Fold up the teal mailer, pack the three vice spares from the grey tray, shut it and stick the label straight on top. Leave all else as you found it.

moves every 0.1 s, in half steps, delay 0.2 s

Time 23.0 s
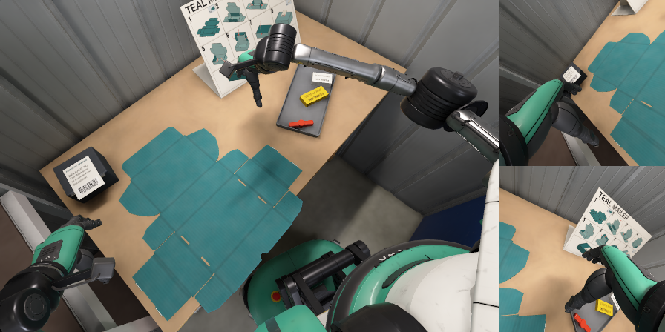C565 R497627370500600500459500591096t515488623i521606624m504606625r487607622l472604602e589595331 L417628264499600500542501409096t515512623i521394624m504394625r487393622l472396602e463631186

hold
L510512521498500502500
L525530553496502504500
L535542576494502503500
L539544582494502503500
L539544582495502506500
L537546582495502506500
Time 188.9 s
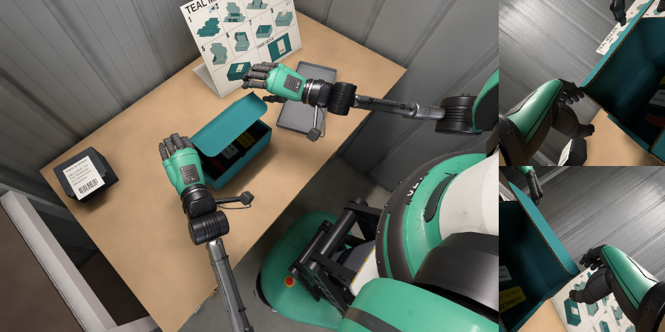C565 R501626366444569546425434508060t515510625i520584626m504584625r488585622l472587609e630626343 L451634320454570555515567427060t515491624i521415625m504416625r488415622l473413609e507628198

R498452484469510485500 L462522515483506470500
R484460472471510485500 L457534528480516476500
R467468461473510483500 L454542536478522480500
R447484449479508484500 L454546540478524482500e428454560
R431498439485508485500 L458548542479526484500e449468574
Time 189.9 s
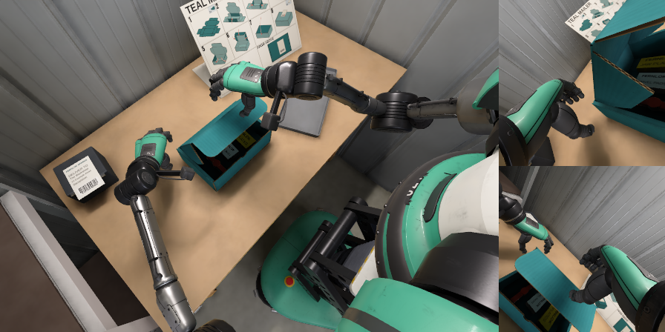C565 R480615342474595517416469544060t515510625i520584626m504584625r488585622l472587609e582623345 L437653335498595531505531405060t515491624i521416625m504416625r488415622l473413609e478612225

R433506444489506489500e421450487 L517532538496534502500
R457504464493504493500 L514520523498522502500
hold
hold
hold
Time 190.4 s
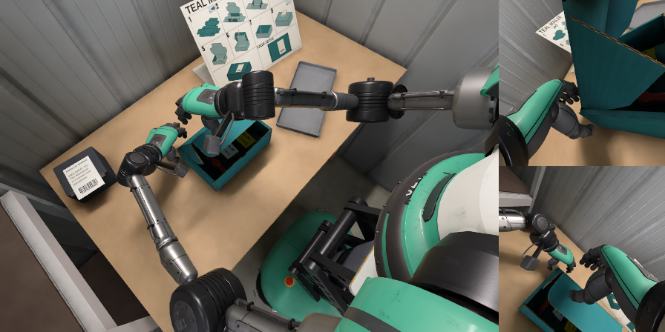C565 R467616331483598511416479550060t515510625i520584626m504584625r488585622l472587609e566613344 L440660342506596527482528406060t515491624i521416625m504416625r488415622l473413609e479610241

hold
hold
hold
L498500498
hold
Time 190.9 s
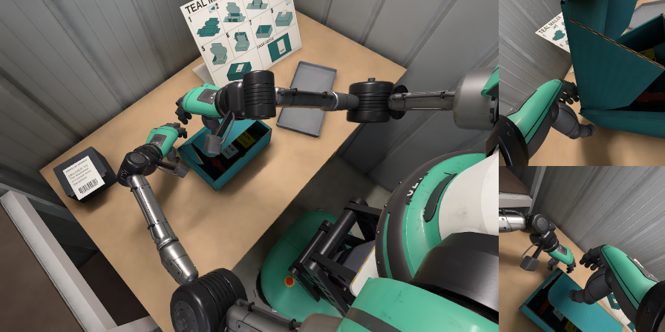C565 R467616331482598511416479550060t515510625i520584626m504584625r488585622l472587609e566613344 L440660342505596527482528406060t515491624i521416625m504416625r488415622l473413609e479610240

L500500498
hold
hold
R504524496 L505500494
R509546491500498500500 L511502489
R513558487502498502500 L513504485500498500500
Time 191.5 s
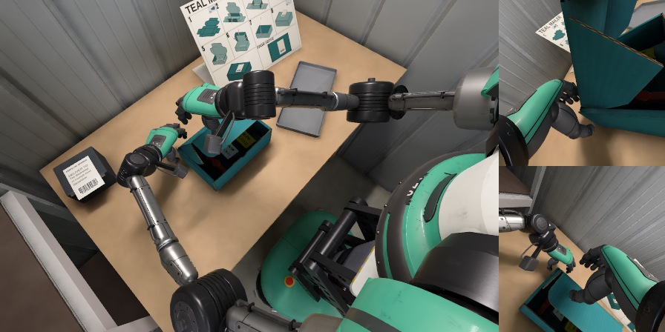C565 R467618331482598511416479550060t515510625i520584626m504584625r488585622l472587609e567614344 L441661342505596527482528406060t515491624i521416625m504416625r488415622l473413609e479610239

R515558485503500506500 L511504487
R513562487503500506500 L507502491
R509562493503500508500 L502500496
R500558500505500511500t500499499
R493554507507500511500e526512504
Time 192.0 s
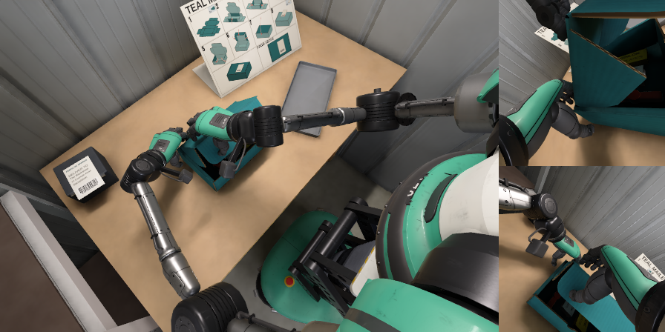C565 R470634327477596513417474549060t515510625i520584626m504584625r488585622l472587609e575621342 L443661339505596527483528405060t515491624i521415625m504416625r488415622l473413609e480612235

R489546511500500500500
R489540511493500489500
R493534507493500489500
R500532500497500494500t499503501 Li501501500
R509526493i501500500
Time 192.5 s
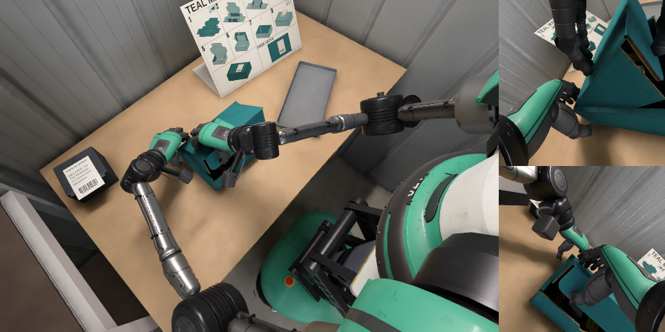C565 R469645329479597512416476549063t516506624i520584626m504584625r488585622l472587609e577623342 L443661339505596527483528405061t515491624i521415625m504416625r488415622l473413609e480612235

R513522489t499506501
R509516493m500498500
Rt499508500
Rt498508500i501496500m500494500
Rt498509499i501495500
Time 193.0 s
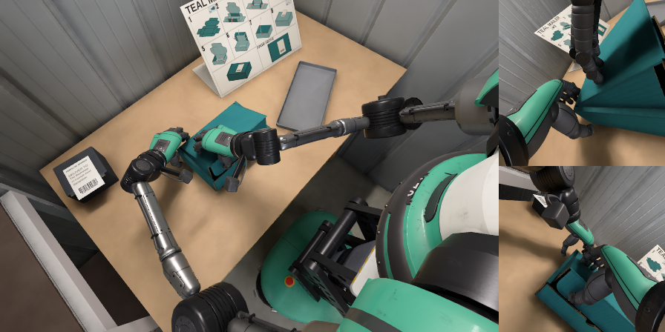C565 R470648327479597512416476549068t516505625i521587625m504588626r488585622l472587609e579624341 L443661339505596527483528405060t515491624i521416625m504416625r488415622l473413609e480612235

R502508498t498510499m500493499 L496494498t500497500m500503500r500503500l500503500
R502514498i501494500m500492499 L483462488t500492500m500508500r500508500l500508500
R502518496499500494500t499510500m500491499 L470428475t500488500m500512500r500512500l500512500
R502516496493500485500t499510500i501494500 L472412457t500489500m500512500r500512500l499511500
R502510496486500475500i501493501m500491500 L479418444500498500500t500490500m500510500r500507500l500509500
R502506496483500470500t499510500m500490500 L472436437508488501500t500497500m500505500r500505500
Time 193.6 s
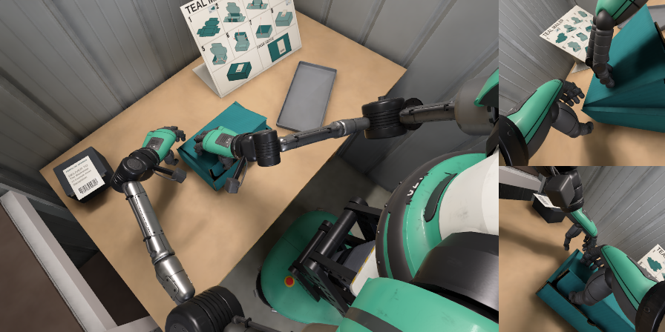C565 R471650327480597512416477549064t515508624i521586625m504588625r488585622l472587609e578624340 L439651335505596527483528405046t515482625i521416625m504426625r488425622l473424609e476609230

R502508496483498468500m500489499 L460456438514480501500t500497500m500503500r500504500l500503500
R502514496483498468500i500492500m500488499 L453478445520476504500i499502500r500499500l500498500
R500520498483498466500m501488499 L450496455522474506500t501487497i499508500m500504499r500498500e513506443
R498524500483500466500t498511499i500491499m501490499 L447508461522472506500t500498500i500505500m500501500r500501500l500501500
R496516502485500470500t500501500m500502501 L447510465522470506500i500508500m500499500
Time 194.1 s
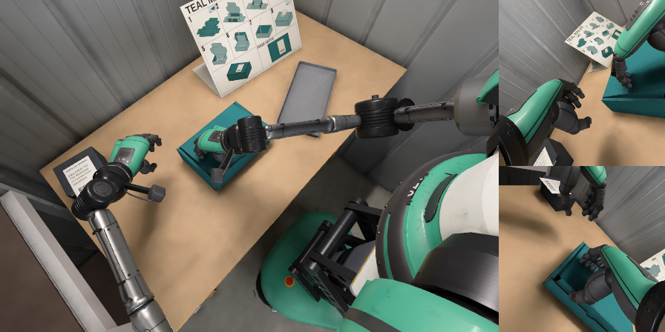C565 R471651326503600498414503551058t515511625i521585626m504581625r488585622l472587609e570620338 L429638320497592538496538408034t515474624i521418625m504434625r488431622l473429609e477608212

R500510500490500481500t501494500m500507501 L449512467522470506500t500504501i500510500
Rt501492500i500498501m500507501 L451512469522472506500t501493498i500504499m500501499
Ri500499501m500506500 L449512469522472506500t502481494i500507498m500505498
R504512498i500499501 L449512469522472506500t500502500i500504500m500500501
Ri500500501m500504500 L449514469522472506500t500501500i500503500m500500501
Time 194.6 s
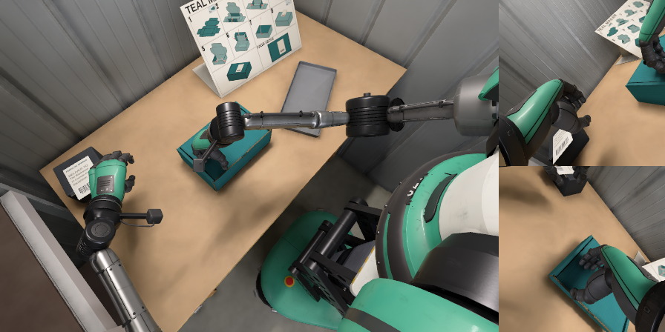C565 R471653326518598489416521550055t515511624i521581625m504581625r488585622l472587609e565617336 L415640312480582553516556419021t516468623i521429625m504435625r488433622l473431609e483614205

L449514469522470506500t499511503i500501501m500497501
Ri501501501 L449514469522470506500
Ri501502500m499502501 L449512469522472506500
Ri501503500 L446512471522472506500
L450514473522472506500
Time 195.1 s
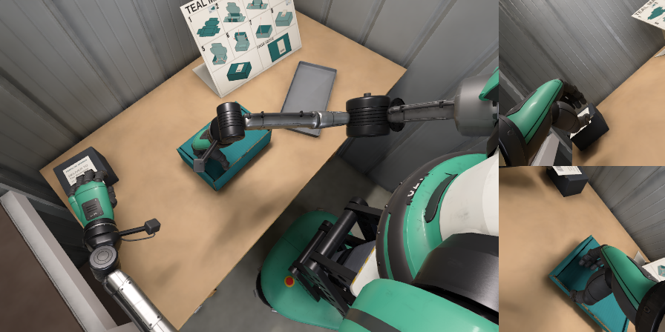C565 R471652326517598489416520550058t515510624i521581626m504585625r488585622l472587609e565617336 L400643303461569561532572439022t515471624i521433625m504434625r488433622l473431609e492624210

Ri501504500 L469510483514482505500t500501500
hold
Ri501505500
hold
Ri501505500
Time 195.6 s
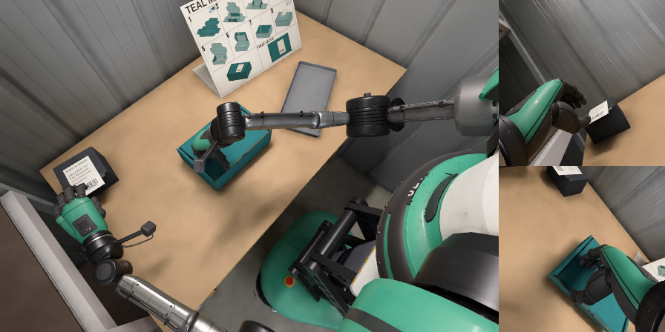C565 R471653326518598490416520550059t515510624i521582625m504585625r488585622l472587609e565617336 L392645299449560562538580453024t515473624i521433625m504434625r488433622l473431609e497628219

Ri501505500
Rm500500501
Ri501505500m500500502 L498500504
hold
Ri500505501
L500502500
hold
R504502500496498496500 L494512503
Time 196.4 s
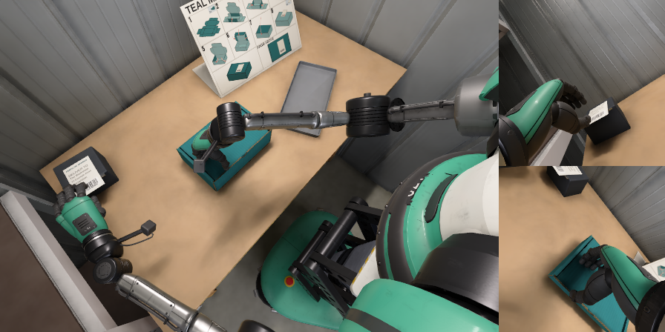C565 R471652326518598490416520550060t515510624i522584626m504585626r488585622l472587609e565617336 L392645299449560562538580453024t515473624i521433625m504434625r488433622l473431609e497628219

R506476505m500500501 L487532511
R508460517498490498500t500504500i499500499m500494499r500496500l500496500e502486524 L482544518
R517458534500478500500i499493499 L482544522
R526474547500468502500t500505500i500501500m500499499r500498500l500498500 L484532523
R529486551500464504500t500501500i500499500m500499500r500499500 L486518523
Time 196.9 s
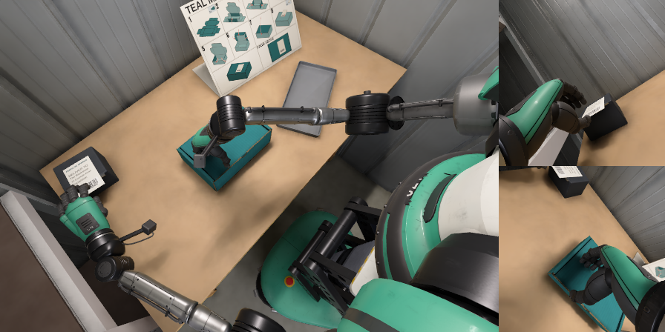C565 R473647328519598490413522545058t515512624i521586626m504582626r488583622l473584609e566615341 L389652301450560562538580453024t515473624i521433625m504434625r488433622l473431609e495627228

R527494553500464504500i500499500 L482506520
R527496553500466502500t500505500i500494500m500498500 L482502520
R527496551500466502500t500499500i500499500m501500500 L487500515t500496500i500505500m500505500r500505500l500505500
R527496551500466502500i500498500
R529496551500464502500t500497500 Lt500496500i500505500m500505500r500505500l500505500
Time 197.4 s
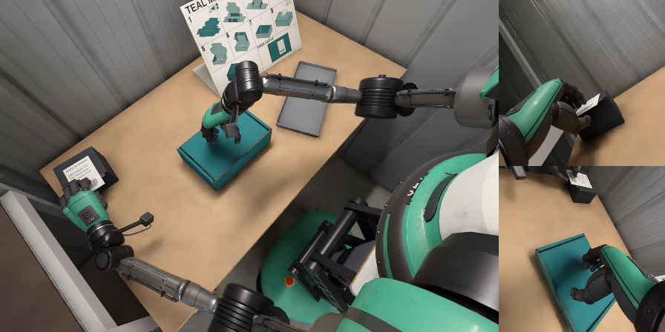C565 R480644342519598496403519515050t515516624i521582626m504580625r488581622l472583609e576615351 L385655307450560562538580453024t515473624i521434625m504434625r488433622l473431609e490622236

R527494553500464504500i500498500 Lt500496500i500505500m500505500r500505500l500505500
R527496553500464504500m499500500 Li500505500m500505500r500505500l500505500
R527496553500466502500 Lt500496500i500506500m500505500r500505500l500505500
R527496551500466502500 Lt500496500i500506500m500505500r500505500l500506500
R527496551500464502500 Lt500496500i500506500m500506500r500505500l500506500
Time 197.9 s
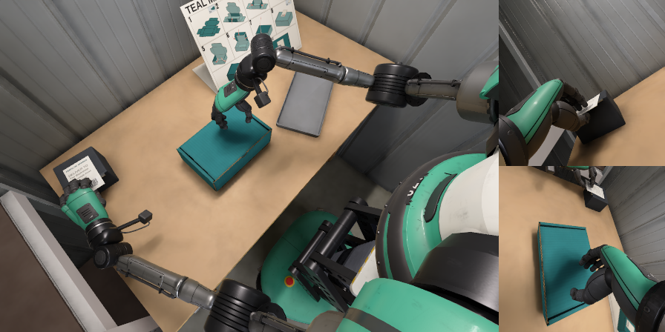C565 R488643356516599502403516482052t515513624i521580626m504580625r488581622l472583609e584612358 L384655308450560562538580453009t515466624i521442626m504442625r488442622l473440609e490622237

R529496553500464504500 Lt500498499i500502499m500501499r500506500l500506500
R527496553500466504500 Lt501494498i500504498m500502498
R520498542500474502500 Lt501489496i500506497m501503497
R510498519500486500500 Lt501488496i499507497r500503499
R504500504 Li499507497m500504499r501504498
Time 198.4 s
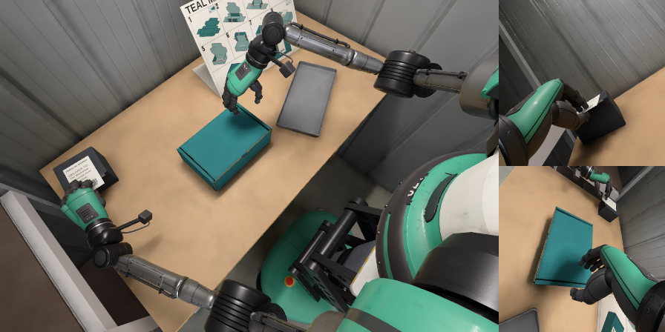C565 R495642370512599506413513453052t515513624i521580626m504580625r488581622l472583609e588609363 L384655308449560562538580453003t515464624i521446626m504445625r487448622l473448610e490622236

Lr501505498
R498500500 Lt501492498
hold
hold
R498500498
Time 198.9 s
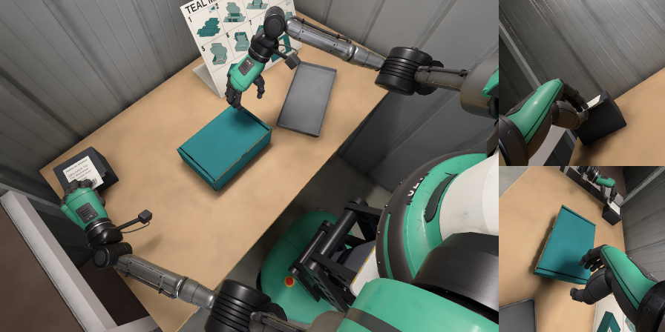C565 R496642371512599507415514450052t515513624i521580626m504580625r488581622l472583609e588608363 L384655308449560562537580453000t515461623i521447625m504446625r487448622l473449609e490622237

R496500498
hold
hold
R500500500
L500502500
L500486498
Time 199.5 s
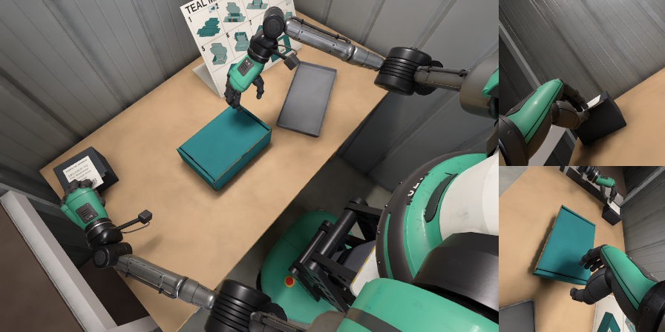C565 R496642371512599507415514450052t515513624i521580626m504580625r488581622l472583609e587608363 L384655308449560562537580453000t515461623i521447625m504446625r487449622l473449609e490622237

L500466496i500507498m501504498l500501500
L503450494t501492497r501505497l500502500e506510458
L507442493i500507498m500503499r500501499
L509436493
L511428493500500500500r500498501
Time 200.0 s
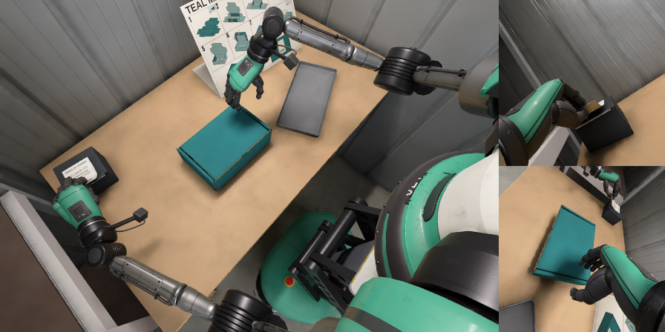C565 R496642371512599507415514450052t515513624i521580626m504580625r488581622l472583609e587608363 L385645307449560562538580453000t516459623i521448625m504448625r488453620l473450610e491624229

L524430500t500492498
L543440510502498500500
L566464522504498500500
L585484534506498503500e476452415
L595498541506498503500t501491497i499507497m501504498e472448431
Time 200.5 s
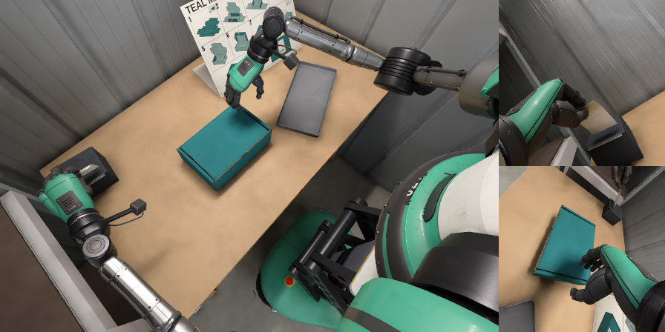C565 R496642371512599507415514450052t515513624i521580626m504580625r488581622l472583609e587608363 L394630308448560561538580454000t515460624i521449625m504448625r488451621l473451609e489621210

L595506537504498500500e491474463
L595510539504498500500
L593506541504498502500
L593506541504498502500
L591504541504496502500
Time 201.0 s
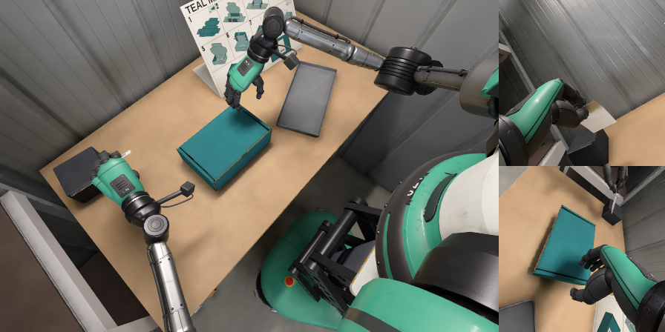C565 R496642371512599507415514450052t515513624i521580626m504580625r488581622l472583609e587608363 L419631318445556563537583459000t516459624i521449625m505448625r488451621l473451609e487615201

L591504541504496502500
L591504539504498502500
L591504539504498502500
L593504541504498502500
L593504541504498502500
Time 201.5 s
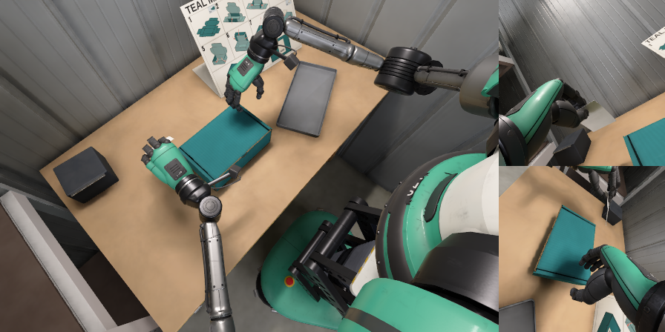C565 R496642371512599507415514450052t515513624i521580626m504580625r488581622l472583609e587608363 L443632329442552563537585463000t516459624i521449625m505448625r488451621l473451609e494623205

L591502539504498502500
L591504539504498502500
L593504541504498502500
L593504541504496502500
L585504536504496502500
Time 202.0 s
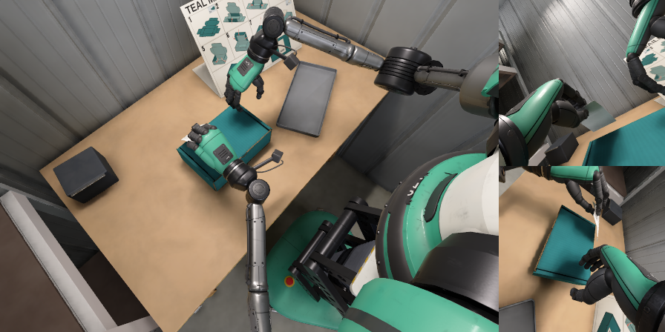C565 R496642371512599507415514450052t515513624i521580626m504580625r488581622l472583609e587608363 L468633339440549563536587466000t516459624i521449625m505448625r488451621l473451609e505632215

L552502523
L519500508
hold
hold
hold
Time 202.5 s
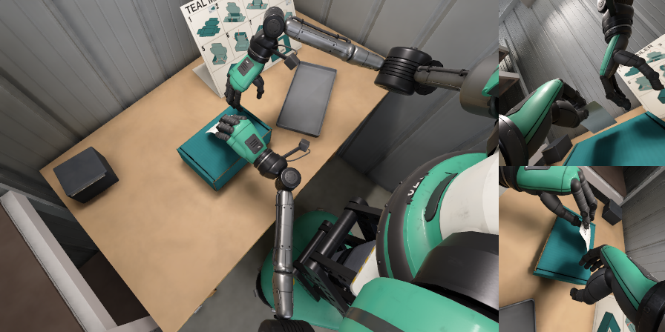C565 R496642371512599507415514450052t515513624i521580626m504580625r488581622l472583609e587608363 L480634344438547562536588469000t516459624i521449625m505448625r488451621l473451609e511635221

hold
hold
L500500498
hold
hold
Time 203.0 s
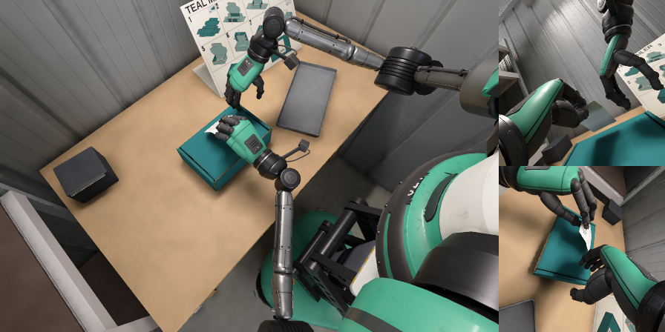C565 R496642371512599507415514450052t515513624i521580626m504580625r488581622l472583609e587608363 L480634344438547563536588469000t516459624i521449625m505448625r488451621l473451609e511635220

L500498500
hold
L500508500
L500524502
L502536500
L504534496
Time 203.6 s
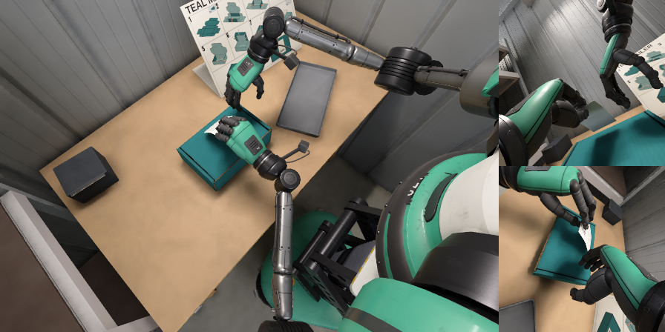C565 R496642371512599507415514450052t515513624i521580626m504580625r488581622l472583609e587608363 L480636344438547563536588468000t516459624i521449625m505448625r488451621l473451609e512635220

L509534493
L511532489
L513530487
L513530487
L511528491
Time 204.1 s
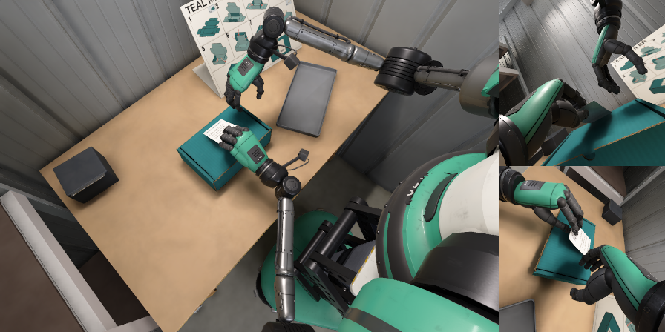C565 R496642371512599507415514450052t515513624i521580626m504580625r488581622l472583609e587608363 L482645342438547563535588469000t516459624i521449625m505448625r488451621l473451609e513636219

L509526493
L507520495
hold
hold
L500500500
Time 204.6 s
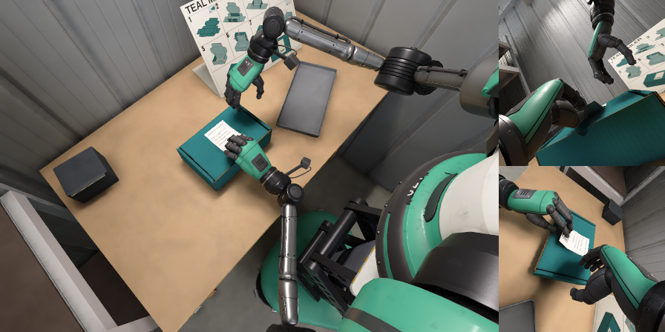C565 R496642371512599507415514450052t515513624i521580626m504580625r488581622l472583609e587608363 L484651340438547563535588469000t516459624i521449625m505448625r488451621l473451609e514636218

hold
R489502489 L500500500500498500500
R467508471 L502500502
R450512457 L502500502500498500500
R446514453
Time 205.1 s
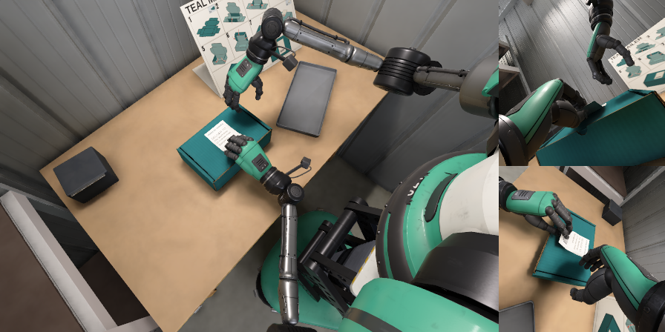C565 R493643368512599507415514450052t515513624i521580626m504580625r488581622l472583609e585608362 L484651340437547562536588469000t515459624i521449625m505448625r488451621l473451609e515636219

R450518455
R456522460
R467528469
R480532480
R491532489
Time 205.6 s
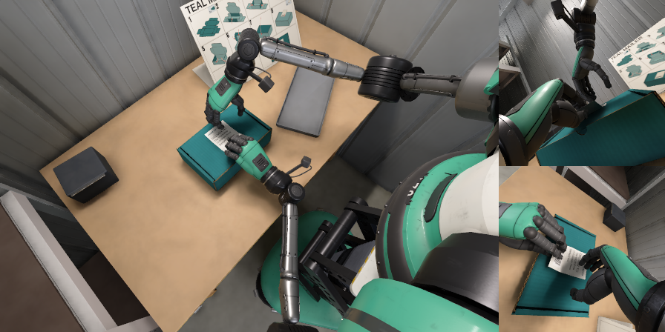C565 R480648357512599507415514450052t515513624i521580626m504580625r488581622l472583609e574608356 L484651340437547562536588469000t515459624i521449625m505448625r488451621l473451609e515636219

R498526496
R500518500 Lt501496499i500503499m500502499
Ri500501500 Lt500499500i500501500m500501500
Ri500502500 Lt500501500i500499500m500499500r500499500l500499500
Lt500502500i500498500m500498500r500498500l500498500
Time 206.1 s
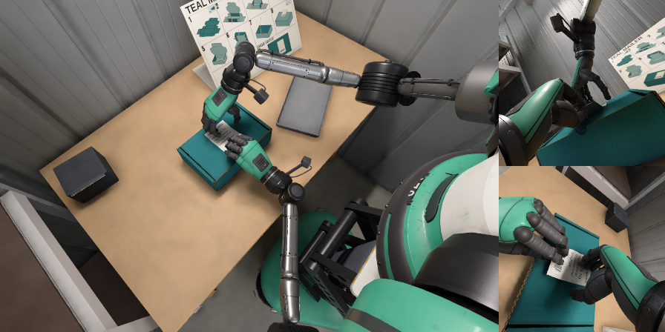C565 R478653356511599506415513449050t515513624i521578625m504579625r488581622l472583609e573610354 L484651340437547562536588469000t515460624i522448625m505447625r488451621l473451609e515636219

Ri500503500m501502501 Lt500502500i500497500m500497500r500497500l500497500
Rm501503501 Lt500503500i500497500m500497500r500496500l500496500
Ri500504501 Lt500507500i500493500m500493500r500492500l500493500
Lt500508500r500491500l499489500
Ri500504501m500504501 Lt500507500i500495500l500494500
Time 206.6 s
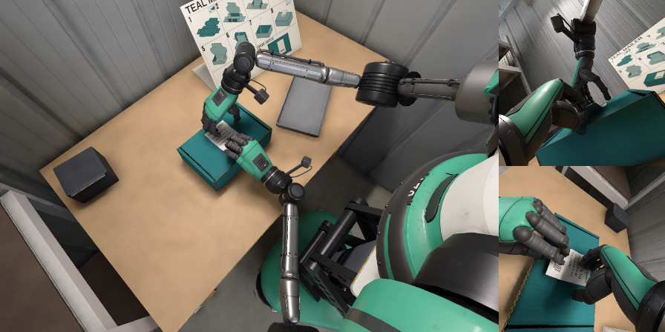C565 R478653356510599506415512449051t515513624i521579625m504579625r488581622l472583609e573610354 L484651340437547562536588469006t515465624i521444625m505443625r488445621l473445609e515636219

Lt500505500l500494500
Ri500505500m500504501 Ll500497500
R504512500502500496500 Lm499500500
Lt500502501
hold
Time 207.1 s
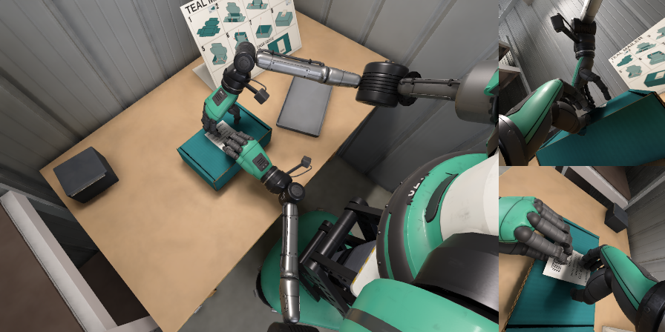C565 R478653356510599507415512449051t515513624i521579625m504580625r488581622l472583609e574610354 L484651340437547562536588469017t515471624i521439625m504439625r488439621l473436609e515636219

L500500498
Ri501505500 L505500494t501501501e494500495
Ri501505501m500503502 L507500493
Ri501506501 L509500491
Rm500504502 L511500489t500501500
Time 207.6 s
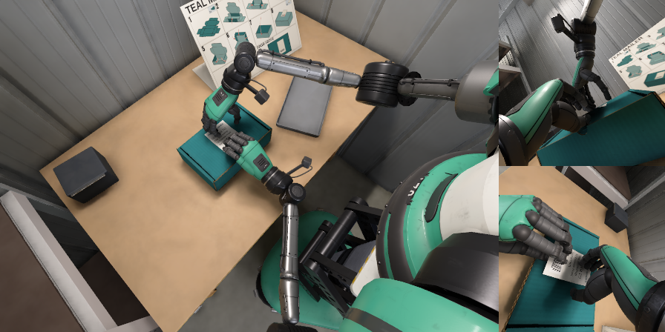C565 R478653356510599507415512449051t515513624i521579625m504580625r488581622l472583609e574610354 L485651340437547562536588469016t516470625i521439625m504439625r488439621l473436609e514636218

L513500489
Ri500505500 L511498489
Ri500504500 L509498491t499500499
L514496483t499505499i500494500m500494500r499494501l500494500
L521492472t500510500i500488500m500488500r500490500l500490500
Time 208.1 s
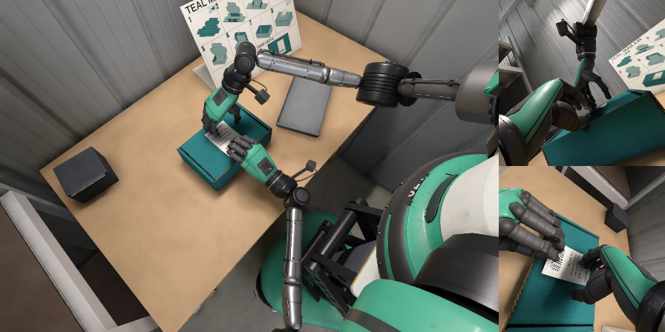C565 R479653356510599507415512450053t515513624i521581626m504581626r488581622l472583609e574610354 L488651337437547562536588469017t516471625i521439625m504439625r488439621l473436609e515636216

R504500500m500504501 L506484452496506498500t500515500i500484500m500484500r500488500l500485500
R506476499i500503500 L472468431489514493500t500517500i500483500m500483500r500485500l500483500
R515462487i500500499 L445458421485520491500t500518500i500483500m500483500r500481500l500486500e431438395
R529464473i500497499m500498499 L433454421485522491500t500518500i500483500m500483500r500480500l500488498
R542484462i500497500m500497499 L426454431487520491500t500517500i499485500m500483500r500484500l500488496
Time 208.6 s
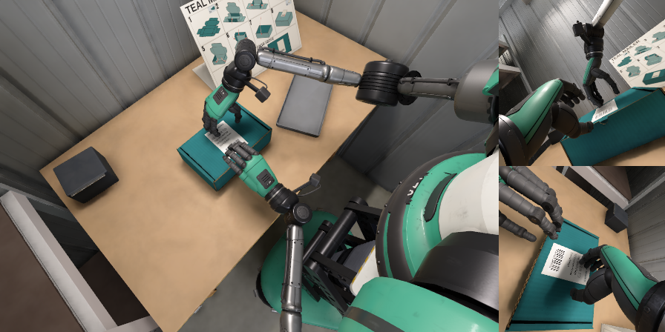C565 R480648355512599507415514450056t515513624i521584625m504584626r488581622l472583609e575610355 L485645323445554563536584460060t515491624i521416625m504416625r488418622l472413610e508629198

R546498458m500497499 L419456440489516493500t500515499i500484499m500483500r500484500l500490495
R539514466 L413458446489512493500r500489500l500492496
R522532482i500499500 L409460447489512493500i500495499r500493500l499493497
R507538495 L427468461491508493500l499494497
R500532498 L464484481t500501500l499496498
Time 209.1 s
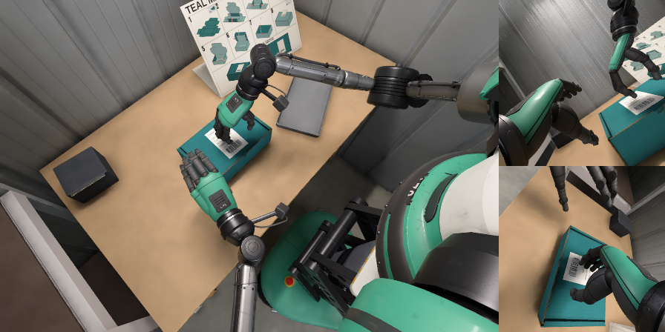C565 R489649346512599508415514450053t515513624i521581625m504581625r488581622l472583609e584615356 L463633307459565564535576445096t515511623i521394624m503394626r488394622l473400605e489601179

R500520498 L490496495l500498499
hold
R504494502
R504470502
R509446509498506504500t500495500i500506500m500506500r500505500l500505500
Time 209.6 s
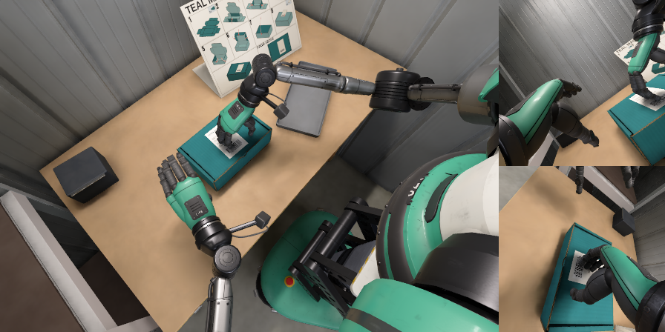C565 R490653346512599507415514450052t515513624i521580625m504580625r488581622l472583609e585616355 L459631304461567563536574443096t515512623i521394624m503393626r488393622l472396602e487596178

R524440520497516512500t500489500i500511500m500511500r500511500l500510499
R539450530494524518500t500484500i500515500m500515500r500515500l500512497
R547462535494526520500t500485500i500513500m500517500r500516500l500512495
R547470535494528522500t500485499i500514499m500515500r500512500l500510495
R547474535492528521500r500508500l500507496
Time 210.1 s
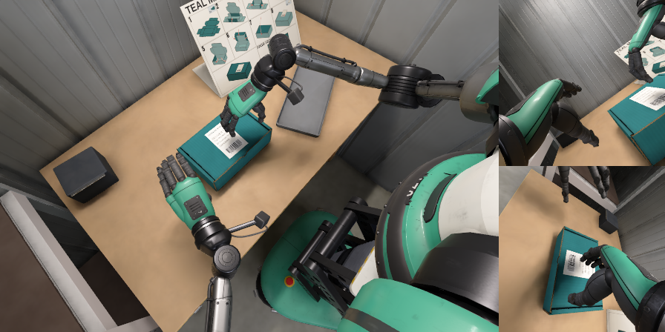C565 R496640351501600503407502463085t515497624i521596626m504597625r488597622l472597606e596617359 L459631304461567563536574443096t515512623i521394624m503393626r488393622l472396602e487596178

R547476535492528519500r500505500
R545476534492528519500e582498500
R545474534494528520500
R547474535494528522500
R538482526495522516500
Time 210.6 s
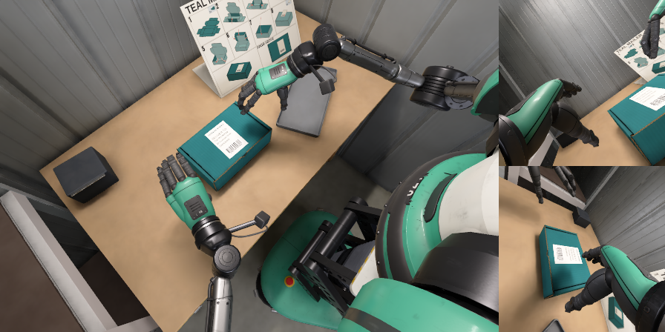C565 R508633360481598500402481489096t515488623i521604625m504606625r487607622l473601604e619618358 L458631304461567563536574443096t515512623i521394624m503393626r488393622l472396602e487596178

R517492514
R502498504500502502500
R498500500500500500500
hold
hold
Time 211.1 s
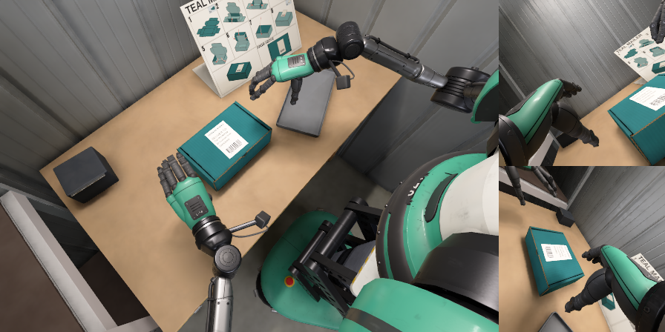C565 R512630363474596500404474499096t515488623i521604625m504606625r487607622l473601604e627617356 L458631304461567563536574443096t515512623i521394624m503393626r488393622l472396602e487596178

hold
hold
hold
hold
hold
